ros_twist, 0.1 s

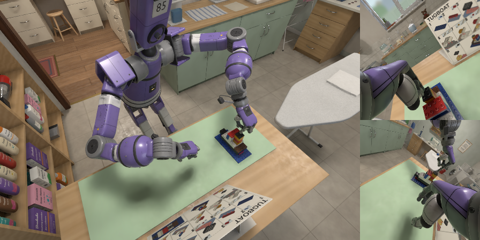R 480 -169 1001, 0 0 -100, 25 97 0, 46, tips 15 16 125, 24 77 126, 6 77 125, -10 40 66. L 589 96 1030, 4 -2 -100, -98 21 -5, 0, tips 22 -43 82, 18 -46 124, 6 -44 75, -10 -40 66. Base. Camera 733 -429 1729, -45 42 -79, 71 71 -3

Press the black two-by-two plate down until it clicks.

right_twist: {linear: {x: 0.000, y: 0.000, z: 0.000}, angular: {x: 0.00, y: 0.00, z: 0.00}}
right_gripper: {position: 0.047}
right_thumb: {thumb_x: 0.000, thumb_y: 0.000, thumb_z: 0.000}
right_index: {index_x: 0.000, index_y: 0.000, index_z: 0.000}
right_middle: {middle_x: 0.000, middle_y: 0.000, middle_z: 0.000}
right_ring: {ring_x: 0.000, ring_y: 0.000, ring_z: 0.000}
left_twist: {linear: {x: -0.008, y: 0.002, z: -0.025}, angular: {x: -0.19, y: -0.43, z: 0.00}}
left_gripper: {position: 0.000}
left_thumb: {thumb_x: -0.007, thumb_y: -0.003, thumb_z: -0.012}
left_index: {index_x: -0.007, index_y: 0.009, index_z: 0.003}
left_middle: {middle_x: 0.000, middle_y: 0.000, middle_z: 0.000}
left_ring: {ring_x: 0.000, ring_y: 0.000, ring_z: 0.000}
cmd_vel: {linear: {x: 0.000, y: 0.000}, angular: {z: 0.00}}
